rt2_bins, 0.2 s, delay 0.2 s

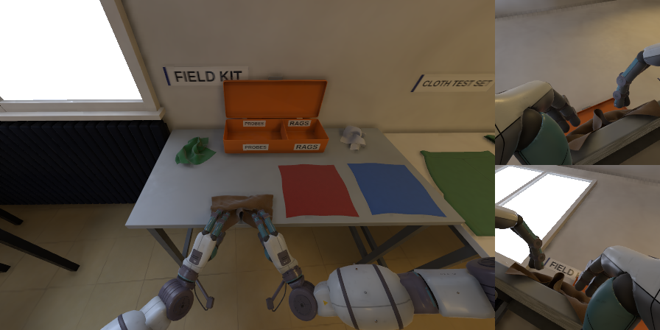R 505 -44 808, 84 40 -37, 33 17 93, 80, tips 21 8 153, 30 108 155, 6 109 155. L 507 92 812, 85 -40 -36, -32 15 -93, 77, tips 21 -10 153, 30 -106 155, 5 -107 154. Base. Head 0 45. Camera 197 0 1445, 71 0 -71, 0 -100 0

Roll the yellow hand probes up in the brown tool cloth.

0 130 128 129 130 125 128 105 128 130 128 128 125 128 128 124 128 131 129 129 127 126 128 108 128 129 128 128 129 128 128 130 128 128 128 128 128 128
